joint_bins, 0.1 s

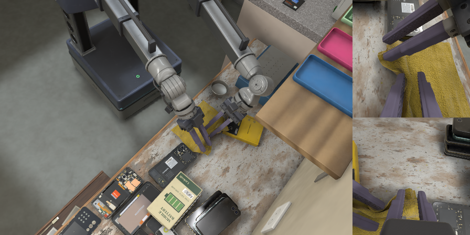R joints 9 125 155 14 -49 -21, 883 -256 803, 67 8 -74, 12 -99 0, 20. L joints -15 226 237 39 -88 112, 851 -204 793, -14 -61 -78, -98 -5 21, 20. Torso joints 490. Camera 1074 -638 1740, -31 35 -88, 65 76 7

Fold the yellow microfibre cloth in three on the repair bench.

128 126 126 130 133 126 64 127 127 127 127 125 130 63 128
